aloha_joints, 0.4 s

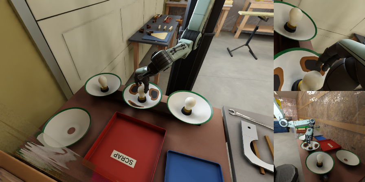R joints 19 18 82 -36 -113 104, 482 -265 968, 0 0 -100, -69 -73 0, 62, tips 19 15 149, 30 96 150, 8 97 150, -13 48 80. Torso joints 838. Base. Camera 1023 -114 1460, -69 -23 -69, -32 95 -1
[0.331, 0.306, 1.435, -0.634, -1.966, 1.815, 0.54, 0.019, 0.015, 0.149, 0.030, 0.096, 0.150, 0.008, 0.097, 0.150, -0.013, 0.048, 0.080, 0.838, 0.000, 0.000, 0.000]

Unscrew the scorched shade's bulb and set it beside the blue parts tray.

[0.336, 0.333, 1.334, -0.602, -1.955, 1.946, 0.43, 0.020, 0.021, 0.149, 0.030, 0.088, 0.150, 0.008, 0.088, 0.150, -0.013, 0.048, 0.079, 0.838, 0.000, 0.000, 0.000]
